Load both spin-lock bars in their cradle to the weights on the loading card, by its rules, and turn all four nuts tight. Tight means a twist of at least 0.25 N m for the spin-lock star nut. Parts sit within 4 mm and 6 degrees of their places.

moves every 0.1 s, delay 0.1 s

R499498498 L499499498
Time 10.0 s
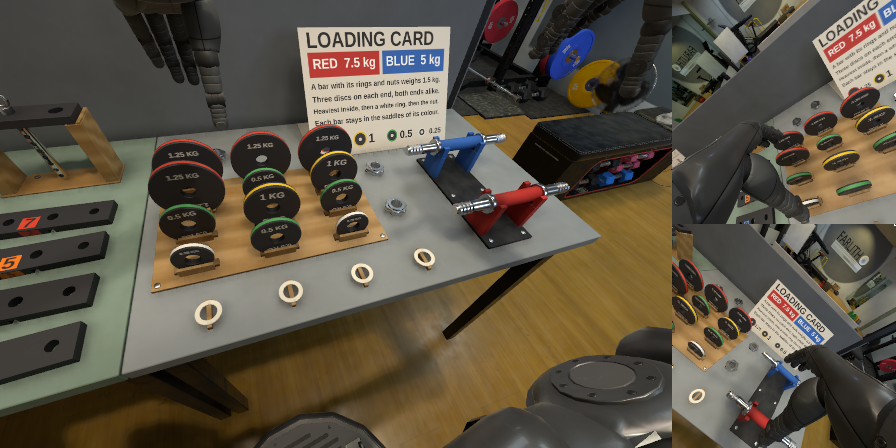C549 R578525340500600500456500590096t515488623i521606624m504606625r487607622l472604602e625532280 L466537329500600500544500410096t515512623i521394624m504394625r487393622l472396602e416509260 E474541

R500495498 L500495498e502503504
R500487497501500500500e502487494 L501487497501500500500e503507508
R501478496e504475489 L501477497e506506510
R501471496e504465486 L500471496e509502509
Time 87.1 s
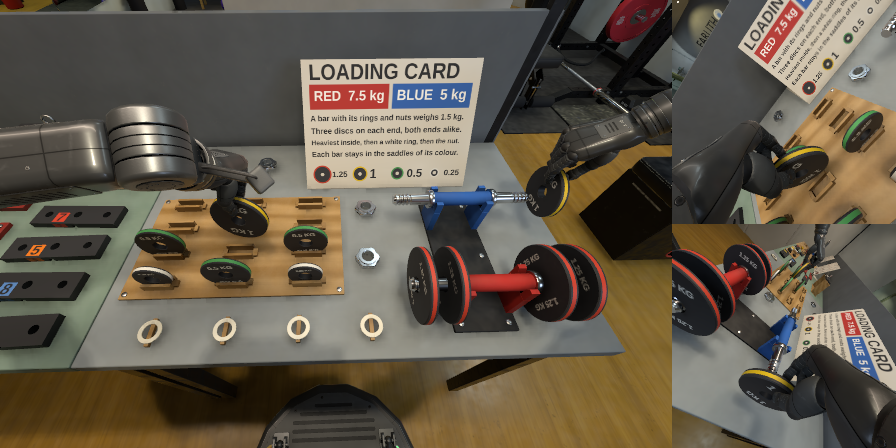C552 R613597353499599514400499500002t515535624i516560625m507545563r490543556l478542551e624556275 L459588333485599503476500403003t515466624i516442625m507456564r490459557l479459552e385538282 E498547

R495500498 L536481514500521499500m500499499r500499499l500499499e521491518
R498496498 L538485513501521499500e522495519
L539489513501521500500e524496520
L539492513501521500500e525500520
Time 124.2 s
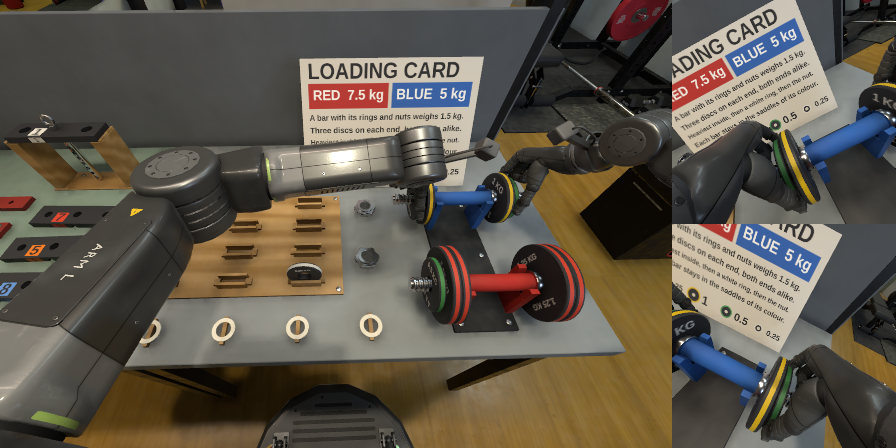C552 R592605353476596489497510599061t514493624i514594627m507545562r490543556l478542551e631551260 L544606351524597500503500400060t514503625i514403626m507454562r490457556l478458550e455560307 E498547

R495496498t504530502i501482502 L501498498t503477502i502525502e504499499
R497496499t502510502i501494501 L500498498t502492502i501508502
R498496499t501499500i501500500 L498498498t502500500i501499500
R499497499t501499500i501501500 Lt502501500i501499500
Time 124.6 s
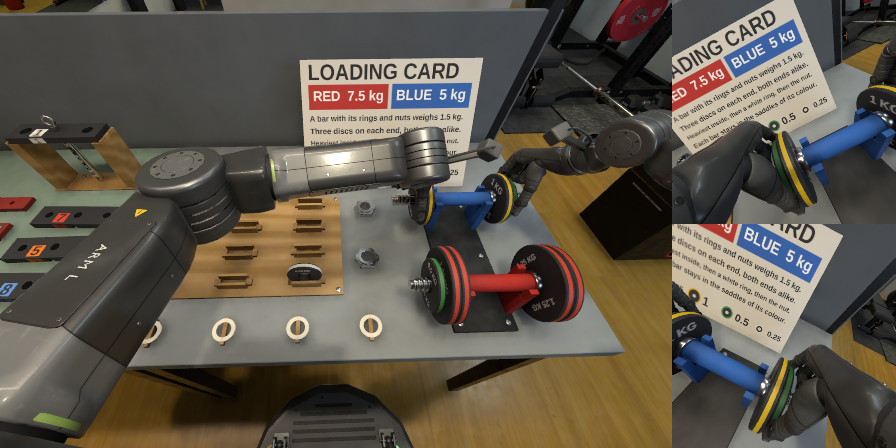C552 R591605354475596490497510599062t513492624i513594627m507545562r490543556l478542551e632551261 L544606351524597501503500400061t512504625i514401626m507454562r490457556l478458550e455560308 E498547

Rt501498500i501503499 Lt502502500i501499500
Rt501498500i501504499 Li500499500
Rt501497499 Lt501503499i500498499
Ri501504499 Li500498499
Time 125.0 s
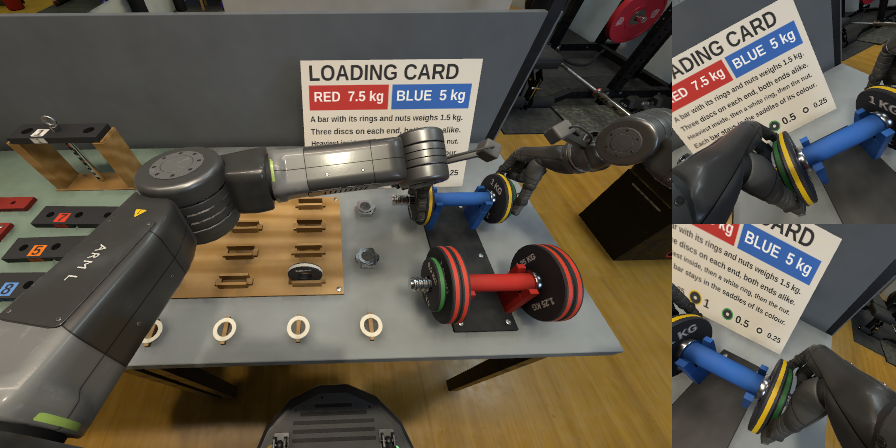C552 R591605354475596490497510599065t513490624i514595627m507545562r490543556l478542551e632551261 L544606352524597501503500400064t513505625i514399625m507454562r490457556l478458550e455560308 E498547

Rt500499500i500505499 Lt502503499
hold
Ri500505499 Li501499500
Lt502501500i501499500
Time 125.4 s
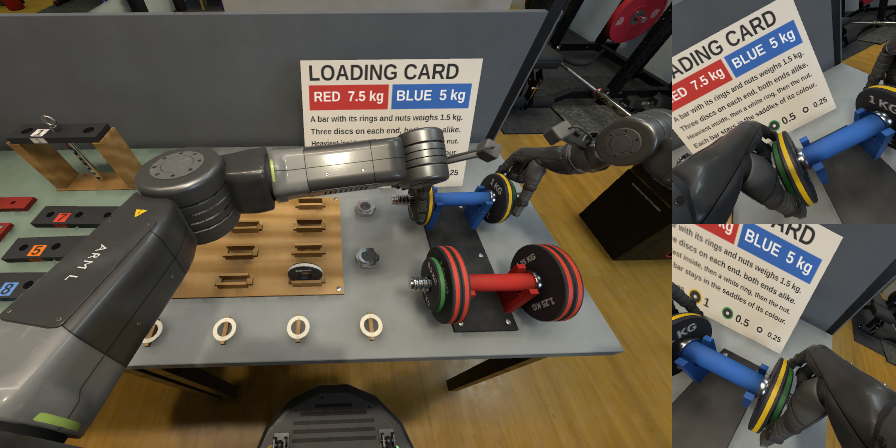C552 R591605354475596489497510599068t513489623i514599626m507545562r490543556l478542551e632551261 L544606352524597501503500400067t513508624i514398624m507454562r490457556l478458550e455560308 E498547

R500496499i500499500 L498496499
R503491499 L495490499t502500500
R503482500501499500500t502508501i501497500m500498512r500497510l501497509 L488483498500502500500t502496501i501505501m500502512r500503511l501503509
R501472500500496500500t502514503i501492502m500498511r500497509l501497508 L476475496500505500500t501490502i500512503m500502511r500503510l501503508
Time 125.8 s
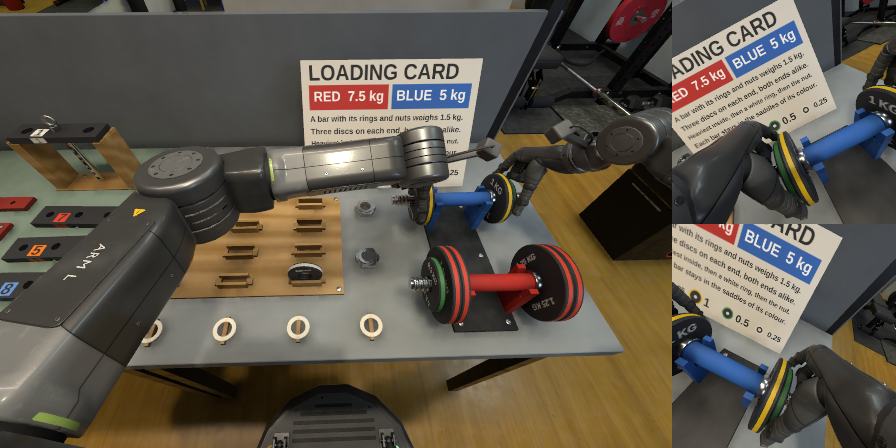C552 R592603354475596490496510599065t514491624i514598626m507544565r490542558l478541553e632551261 L543603351524597500502500400066t515508624i515398625m507456565r490458558l478459552e453559308 E498547

R491466498500491500500t501504501i501500500m500499509r500498508l501498507 L464473493500509500500t500481503i500520503m500501505r500501505l501501504
R476466495500487499500t500502500i500499500 L453477490500513499500t500499500i500501500m500500503r500500503l500500503e445491501
R462471492500483499500t500510501i500490501m500500499r500501499l501500499 L446484487500517499500t500498500i500502500m500500501r500500501l500500501e436495496
R453477490500481500500t500499499i500501499m500500501r500500501l501500500 L442491485500519500500t500509498i500491498m500500503r500500502l500500502e434499490
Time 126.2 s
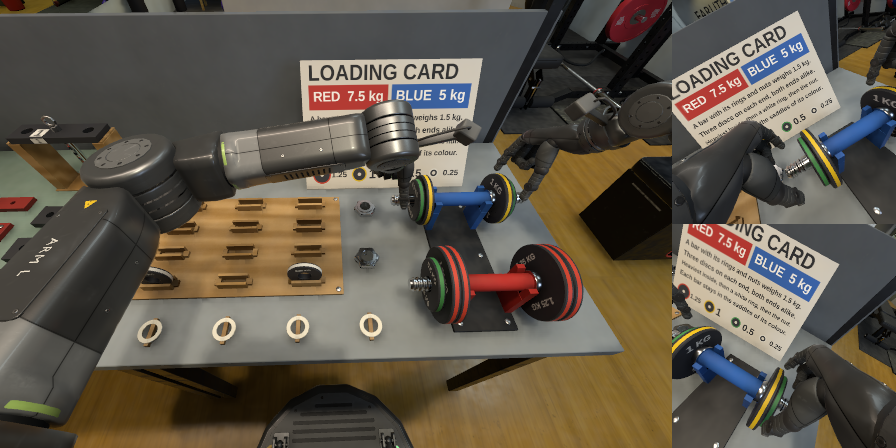C552 R585590353478597486480510598053t515500625i515593627m507543573r490540565l479539559e631549264 L526594348524597497486500401051t515499626i515408627m507457573r490460566l479461559e432555308 E498547

R448483488500480500500t500506501i500495501m500500499r500500499l500500499 L442496484500520500500t500501500i500499500m500500501e434502483
R445489486500480500500t500494499i500507499m500500501r500500501l500500501 L441500483499521500500t500493500i500507500m500500498r500500498l500500498
R444492485500480500500i500504499 L441501483499521500500t500501500i500499500m499500500r500501500l500501500
R445495484500480501500e487495522 L442502484499520500500t500498500i500502500m500500499r500500499l500500499
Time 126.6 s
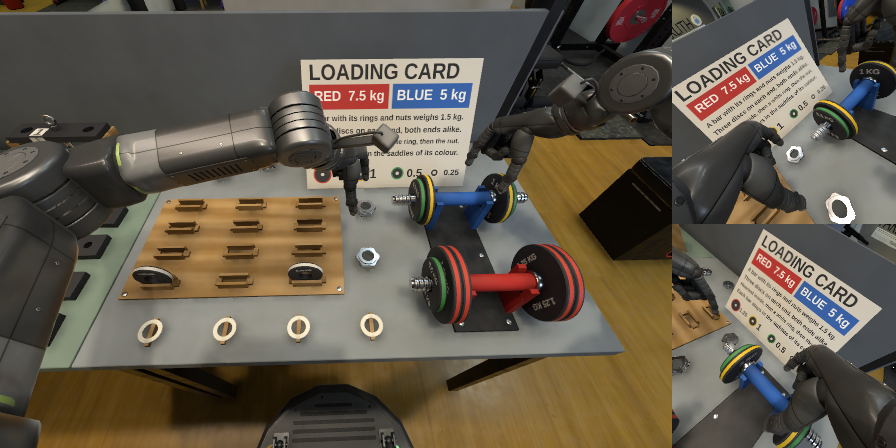C552 R567586348482597481458510590052t515500625i515593627m507543573r490540565l479539559e627548271 L506594342523597491463500407048t515497626i515411627m507457573r490459565l479461558e407557300 E498547

R444497484500480500500 L442503484500520500500t500506499i500493499m500500502r500500501l500500501
R445500483500480500500 L442503483500520500500
R444503482500480500500 L441504483500520500500r500500501
R445505482500480501500 L442504483500520500500
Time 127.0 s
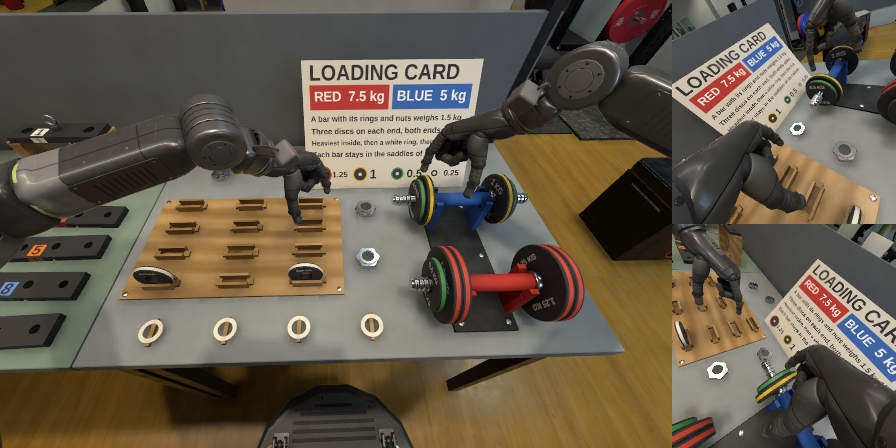C552 R546586342488597477435510575057t515497625i515596626m507543574r490540566l479539560e621547281 L484596336520597485439500421056t515502625i515405626m506457574r490460566l478461559e387559285 E498547

R446506481500480500500 L443505483500521500500
R447509480500480500500e474503528 L443505483500521500500
R448511480500480500500e471502528 L442507483499521500500e477499467
R449513480500481500500e469504527 L443506483500520501500
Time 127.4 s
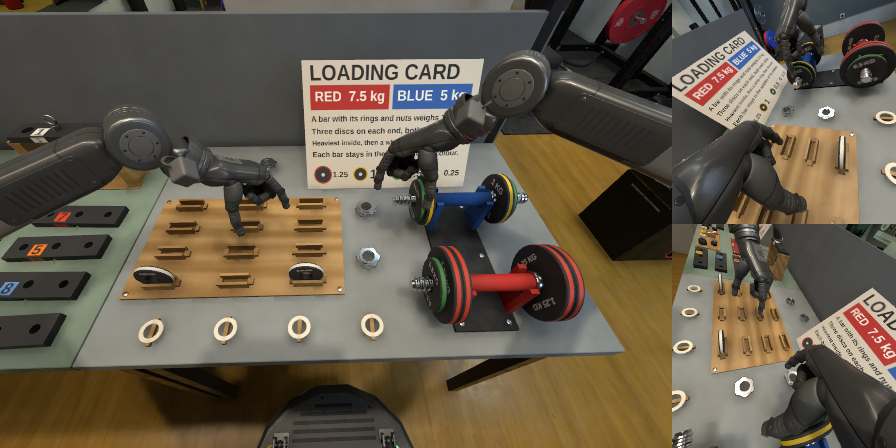C552 R525589334495597474416510554057t515497625i515596626m507543574r490540566l479539560e611548292 L461598329515597481420501440057t515502625i515404626m506457575r490460566l478461559e376560271 E498547

R450515479500481500500e465507527 L444507483500520501500
R450518477500480501500e463511526 L444508482500521500500
R451520477500480501500e461512524 L444508482500521500500
R453522477500480500500e459514522 L445509482500520500500
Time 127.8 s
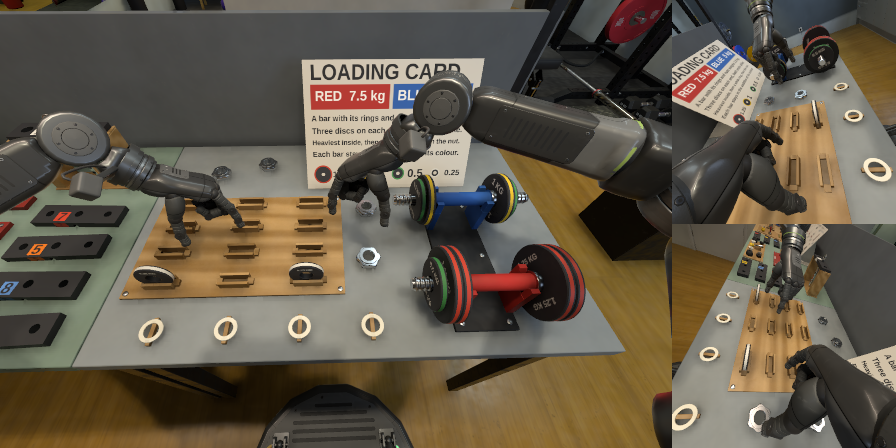C552 R505595326502596474405510529057t515497625i515596626m507543574r490540566l479539560e597551303 L438601322510597477407501464057t515502625i515404626m506457575r490460566l478461559e370559260 E498547

R457523478500481500500e459514519 L448510482500520501500
R461523478500482500500 L451512483500519501500
R468519482500486501500 L459510485500516501500
R479513487500490501500 L473507489499511501500
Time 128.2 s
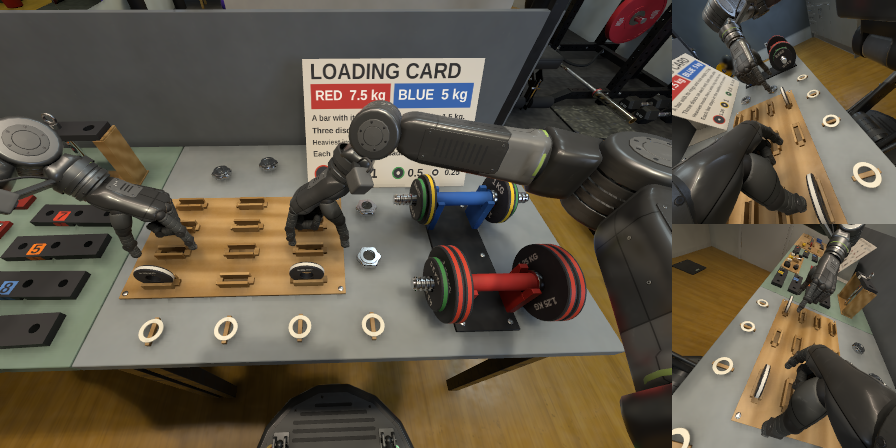C552 R489604318510596475401511504057t515497625i515596626m507543574r490540566l479539560e581557309 L417605316503597476401501489057t515502625i515404626m506457575r490460566l478461559e369559254 E498547

R489507492500495501500 L485503493500506501500
R497502497500498500500 L495501497
R500500499
hold
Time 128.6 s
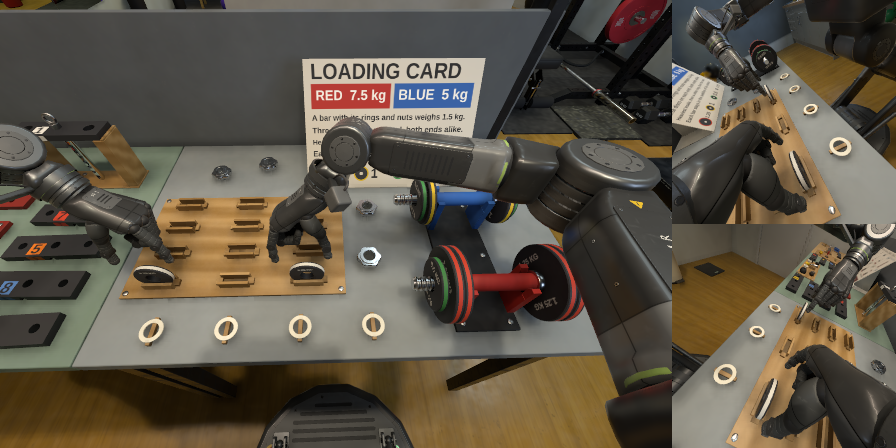C552 R484607315511596475401511497057t515497625i515596626m507543574r490540566l479539560e578558310 L411607313501597476400500497057t515502625i515404626m506457575r490460566l478461559e368559254 E498547

hold
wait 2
R502499499 L502499499
R503499499 L503499499
hold
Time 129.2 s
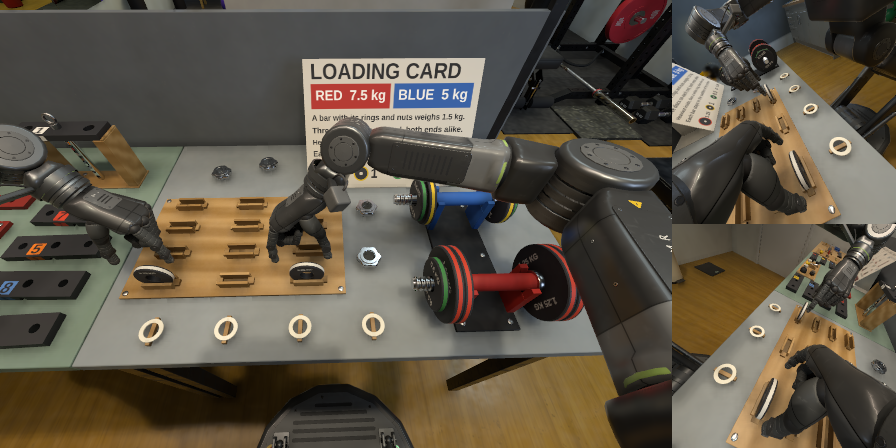C552 R485608315511596475401511497057t515497625i515596626m507543574r490540566l479539560e578558310 L412607313501597476400500497057t515502625i515404626m506457575r490460566l478461559e368559254 E498547

hold
hold
R502504498 L502504498
R504510497 L502510496
R506518495500500501500 L502518494
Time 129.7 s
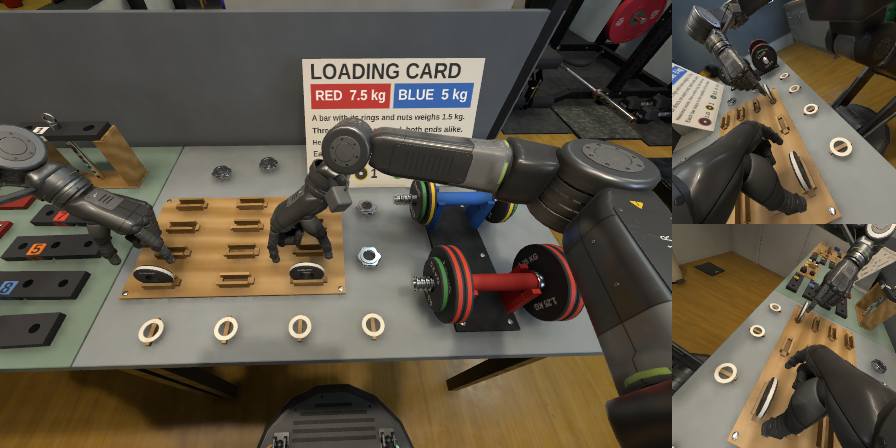C552 R485609315511596475401511497057t515497625i515596626m507543574r490540566l479539560e579559309 L412609313501597475400500497057t515502625i515404626m506457575r490460566l478461559e368560254 E498547

R506522494 L502521494500501500500
R505519495 L503518494
R503511497t500502500i500498500 L502511496t500498500i500502500
R502504498t500507500i500492500e500499500 L501505498t500492500i500507500
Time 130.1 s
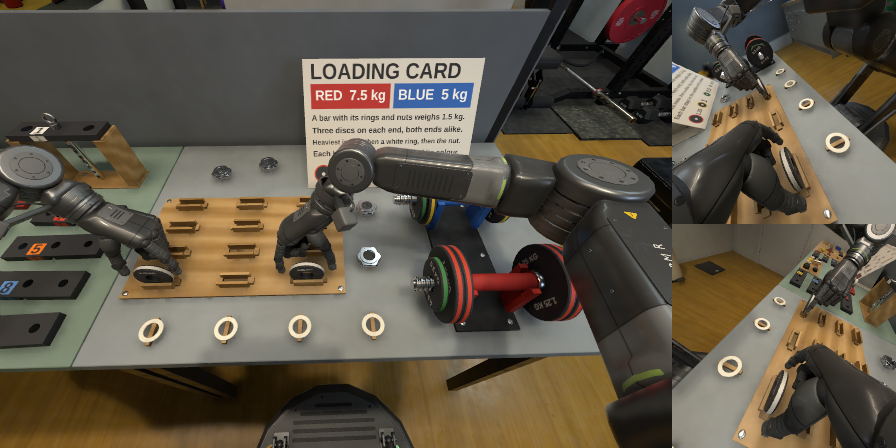C552 R487616313510596475401510497057t515497625i515596626m507543574r490540566l479539560e581564308 L413616311501597475400500498057t515502625i515404626m506457575r490460566l478461559e368561253 E498547

R501502498t500511500i500489500 L501502499t500489500i500511500
R501501499t500510500i500489500 L501501499t500489500i500510500
R501501499i500501500 Lt500499500i500501500
Rt500506500i500493500m500500499r500500499l500500499 Lt500489500i501511500m500500498r500500498l501500499
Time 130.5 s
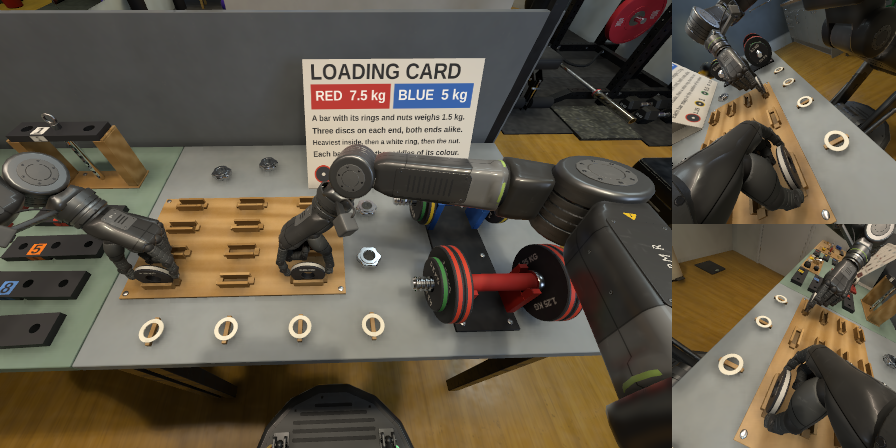C552 R487618313510596475401510497043t515506625i515586626m507543574r490540566l479539560e581564308 L413618311501597475400500498043t515493625i515414626m506457575r490460566l478461559e368562253 E498547

Rt501518499i502480498m500500497r500500497l500500497 Lt501476498i502523498m500500497r500500497l501500497
Rt502530496i503468495l501500497 Lt502468495i503531495m500500497
Rt502531495m500500497r500500497 Lm500500497r500500497l501500497
Rt502534494i503468494m500500497r500500497l501501497 Lt502468494i503532494m500500497r500500497
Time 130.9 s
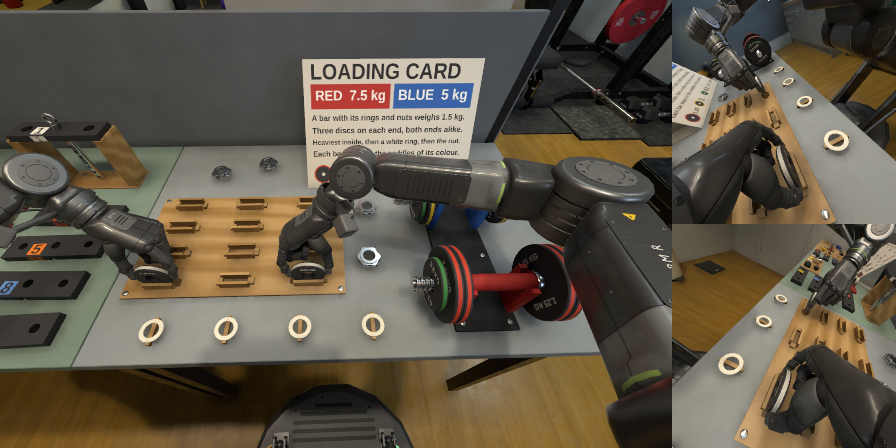C552 R487618313510596475401510497040t515508625i516584625m507543571r490540563l479539557e581564308 L413618311501597475400500498040t516491625i516415626m506457571r490460563l479461556e368562253 E498547

Rm500500497 Li502532494m500500497l501499498
R501499499t502532495i502469494m500500497r500500497l500500498 Lm500500497r500500497l500500498
Rt502530495i502470494m500500497r500501497l500500498 Lm500500497l500500498
Rt502529495i502471495m500500497l500500498 Lt502470495i502530495m500500497r500499497l500500498
